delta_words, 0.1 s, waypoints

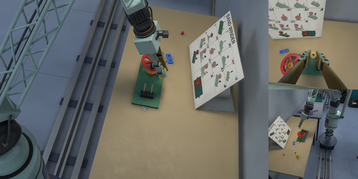R 210 1162 971, 42 90 -9, -23 1 -97, 26. Base. Camera 1331, 5 80 59, 100 -7 0

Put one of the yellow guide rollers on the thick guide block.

R left 44 up 8 near 39 tipnear 1 ccw 3 tipleft 1 close 26 B500500500
